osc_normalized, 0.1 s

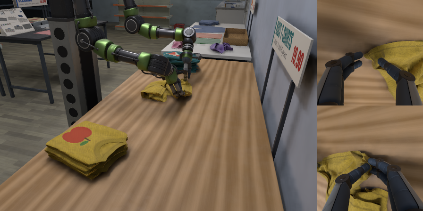R 534 -135 47, 37 33 -87, 15 -94 -30, 0, tips 0 -8 145, 12 3 147, -12 4 146. L 514 112 40, 3 -8 -100, 4 -100 9, 35, tips 0 26 145, 12 -25 146, -12 -26 147. Base. Camera 736 -1169 504, -26 85 -45, 96 29 0

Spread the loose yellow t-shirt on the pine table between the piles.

[0.000, 0.000, 0.000, 0.000, 0.000, 0.000, 1.00, 0.000, 0.000, 0.000, 0.000, 0.000, 0.000, 0.000, 0.000, 0.000, -0.002, -0.003, -0.033, 0.000, 0.000, 0.000, 0.46, 0.000, 0.000, 0.000, 0.000, 0.000, 0.000, 0.000, 0.000, 0.000, 0.000, 0.000, 0.000]
